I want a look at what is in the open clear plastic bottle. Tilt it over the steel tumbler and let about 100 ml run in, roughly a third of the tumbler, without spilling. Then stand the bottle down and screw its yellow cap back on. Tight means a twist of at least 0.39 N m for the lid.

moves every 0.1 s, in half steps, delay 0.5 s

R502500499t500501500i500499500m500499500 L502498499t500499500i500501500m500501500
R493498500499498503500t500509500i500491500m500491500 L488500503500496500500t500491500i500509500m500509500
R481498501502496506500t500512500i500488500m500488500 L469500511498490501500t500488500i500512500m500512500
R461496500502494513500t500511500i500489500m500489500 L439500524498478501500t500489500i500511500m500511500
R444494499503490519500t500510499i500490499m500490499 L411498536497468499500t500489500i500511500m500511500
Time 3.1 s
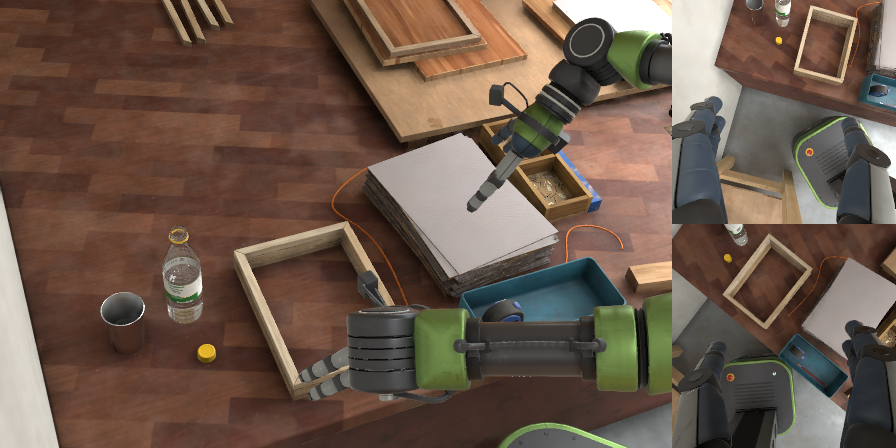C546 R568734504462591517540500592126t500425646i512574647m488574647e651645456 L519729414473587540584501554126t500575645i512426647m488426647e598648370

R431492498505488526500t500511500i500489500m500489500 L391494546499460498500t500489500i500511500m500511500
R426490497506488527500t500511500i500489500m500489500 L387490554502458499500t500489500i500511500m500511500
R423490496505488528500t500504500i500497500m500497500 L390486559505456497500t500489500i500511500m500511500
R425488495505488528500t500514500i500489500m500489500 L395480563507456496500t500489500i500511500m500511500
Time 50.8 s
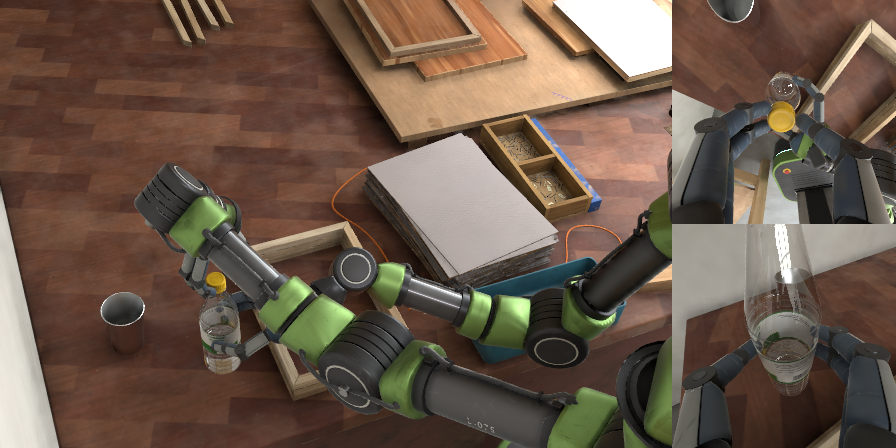C546 R467810484409540506507500600054t500466644i512536646m488538646e604796479 L466779485500600500566500575027t500522645i512477647m488478647e522743422

L502500499501392502500
L500498500501424502500
L501498502501460502500
hold
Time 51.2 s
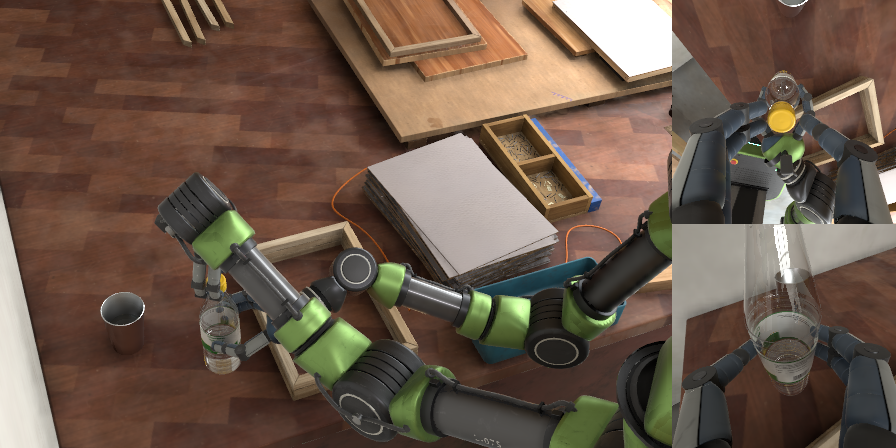C546 R467810484409540506507500600054t500466645i512536646m488538646e604796479 L466779485501600500502500600036t500527645i512473647m488473647e529758419

hold
hold
hold
hold
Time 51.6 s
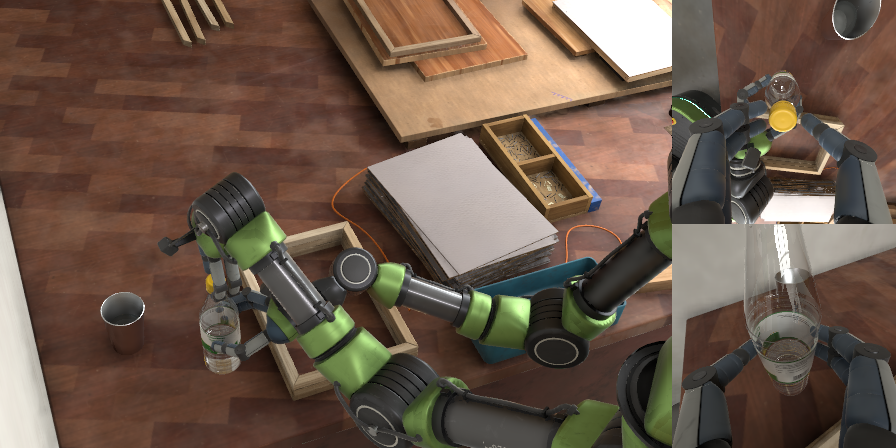C546 R467810484409540506507500600054t500466645i512536646m488538646e604796479 L465779485500600500451500587037t500527646i512473647m488473647e533762420

hold
hold
L502500499
hold
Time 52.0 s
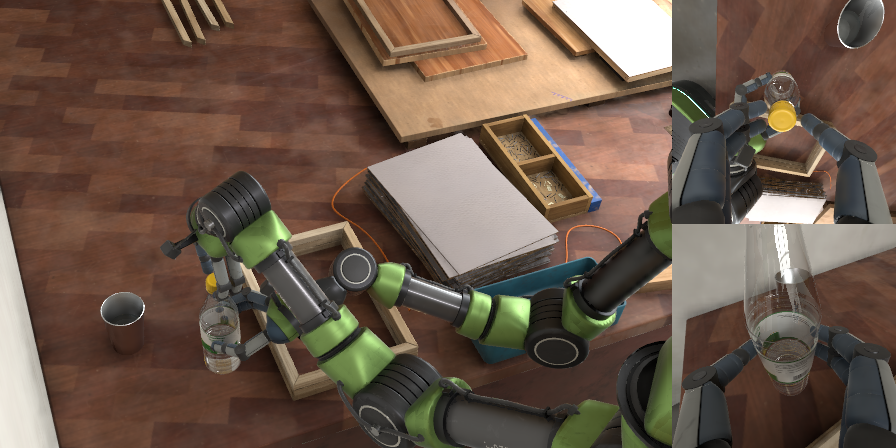C546 R467810484409540506507500600054t500466645i512536646m488538646e604796479 L465779485500600501446499584037t500528646i512473647m488473647e534762420

hold
Lt500494500i500505500m500505500
L501498497
Lt500494500i500505500m500505500
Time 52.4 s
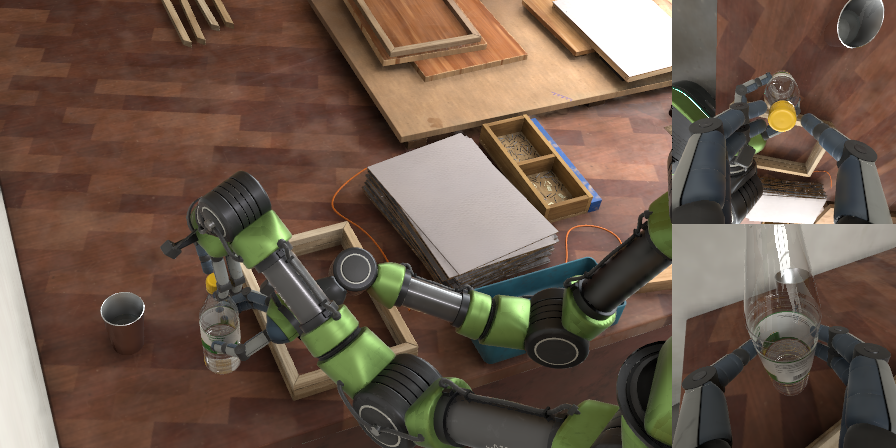C546 R467810484409540506507500600054t500466645i512536646m488538646e604796479 L465779485500600500446499584037t500528646i512473647m488473647e534762420

L501498497500502500500t500494500i500505500m500505500
L502498499500504500500t500499500i500505500m500505500
L502498499500510500500i500501500m500505500
L502498499500528500500t500492497i500505498m500504498
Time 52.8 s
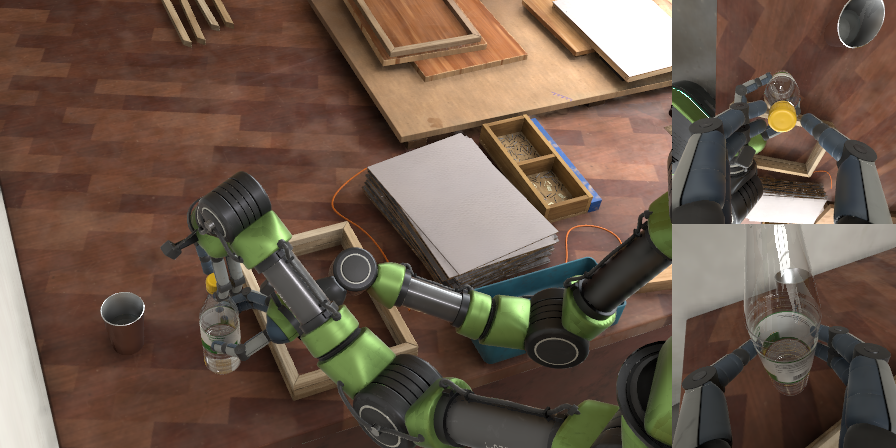C546 R467810484409540506507500600054t500466645i512536646m488538646e604796479 L465779485500600500446499584032t500525646i512475647m488475647e534763420

L502498499500546500500t500480492i500513495m500511496
L502498499500550500500t500471486i500521491m500519492
L500496500500544500500t500471485i500524490m500522491
L500496500502536499500t500472486
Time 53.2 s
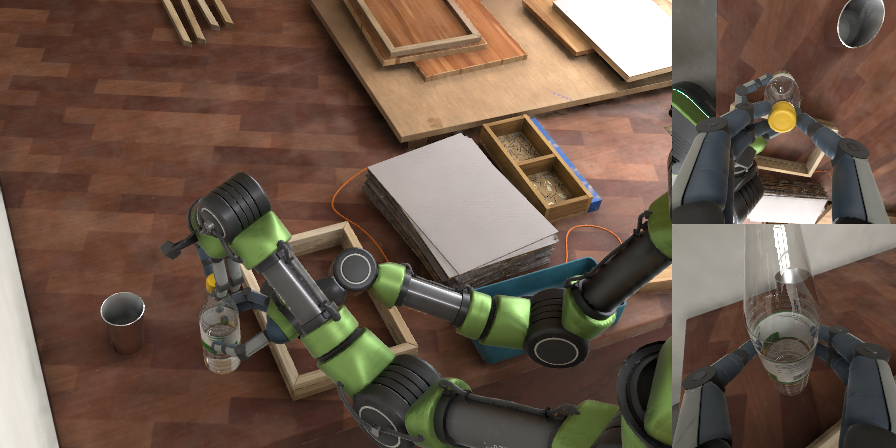C546 R467810484409540506507500600054t500466645i512536646m488538646e604796479 L465779485500600500447500585025t500522646i512479647m488480647e534762420

L502496499502532499500
L502496499502530499500
L502496499501530502500
L502496499501532502500
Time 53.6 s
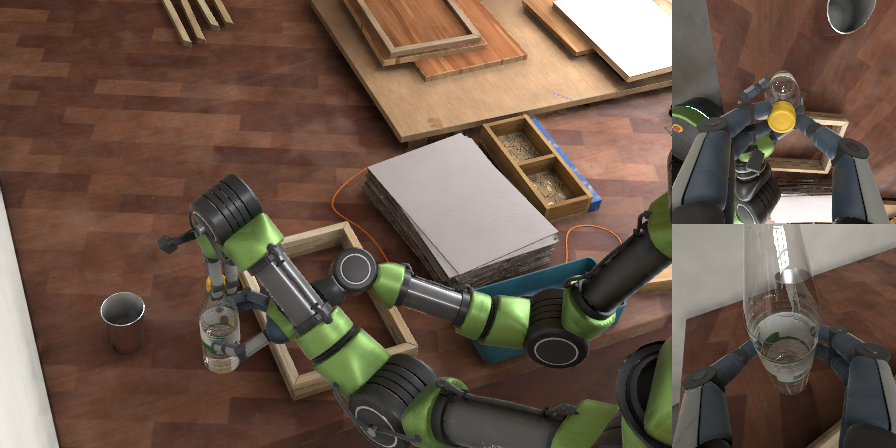C546 R467810484409540507507500600054t500466645i512536646m488538646e604796479 L466779485500600500466500594022t500519645i512479647m488481646e532761419

L502496499500532500500
L502496499500532500500
L502496499500532500500
L502496499502532499500
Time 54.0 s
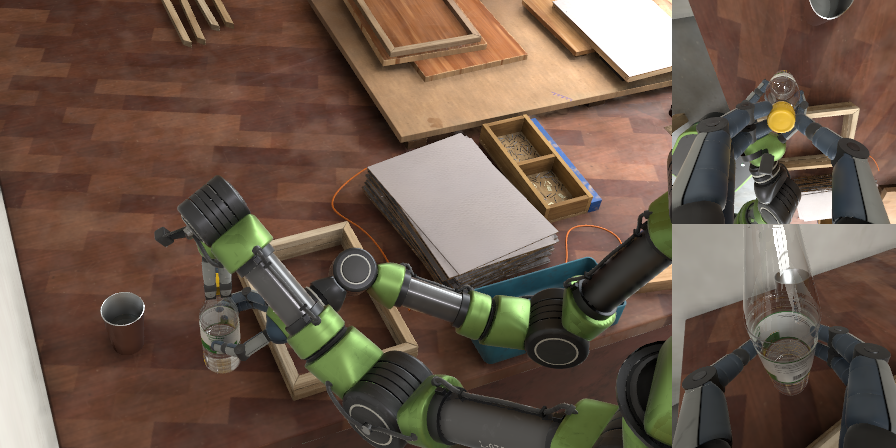C546 R467810484409540507507500600054t500466645i512536646m488538646e604796479 L466779485501600500485500599021t500518644i512479647m488481646e530759419

L502496499502530499500
L502496499500526500500
L503496501501520502500
L503496501500514500500
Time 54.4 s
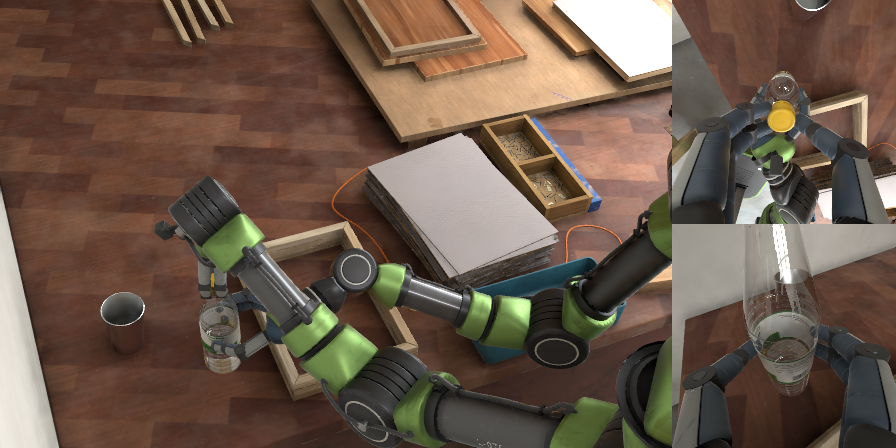C546 R467810484409540507508500600054t500466645i512536646m488538646e604796479 L466779485500600500503500600021t500518644i512479647m488482646e528757419

L502496499502512499500
L502496499500512500500t500473487i500526489m500518492
L502496499501514502500
L502496499500514500500
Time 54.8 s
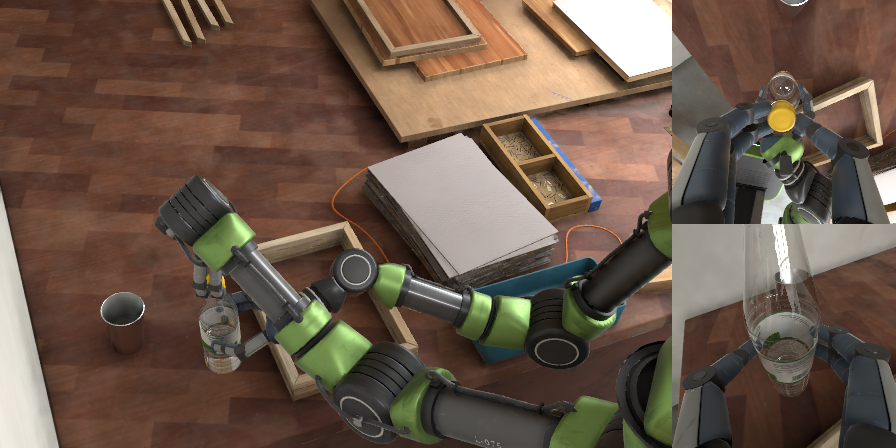C546 R467810484409540507508500600053t500466645i512536646m488538646e604796479 L466779485500600500519500598020t500518644i512479647m488483646e527755419

L502496499500514500500
L502496499500512500500
L502496499501512502500
L502496499502512499500
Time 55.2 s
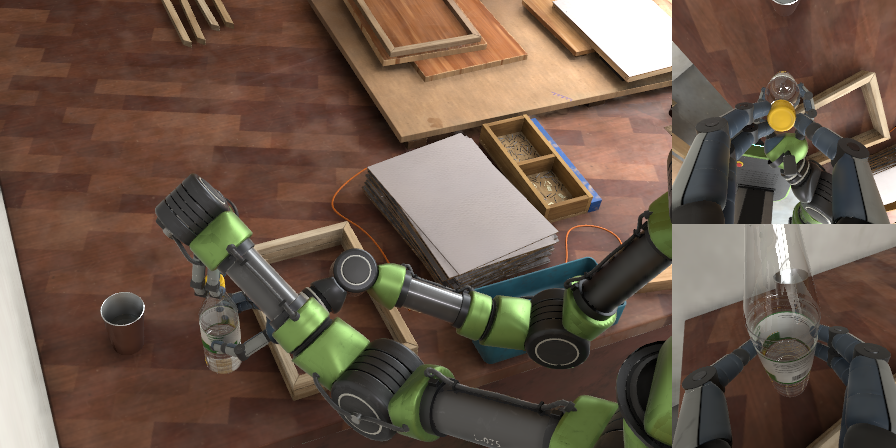C546 R467810484409540508508500600053t500466645i512536646m488537646e604796479 L466779485501600500526500597020t500518644i512478647m488483646e526754420

L502496499502514499500
L502496499500514500500
L502496499500514500500
L502496499500512500500t500474487i500528488m500515493
